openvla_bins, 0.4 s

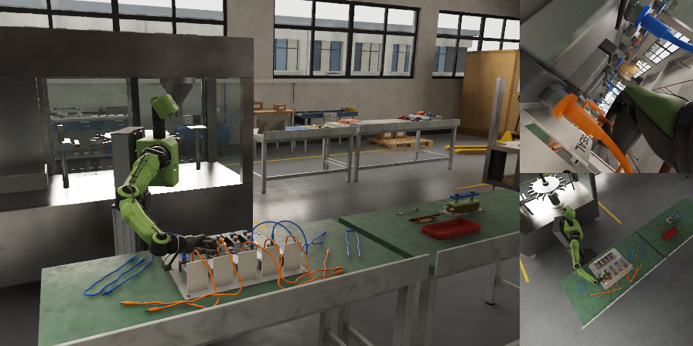R -146 291 1544, 96 14 -24, 25 -8 96, 0, tips 18 36 105, 19 56 107, 6 46 63, -10 44 56. Base. Camera 1629, 1 -97 -24

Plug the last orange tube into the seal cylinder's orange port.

127 136 130 147 133 134 0 128 128 128 128 128 128 128 128 128 128 128 128 128 128 128
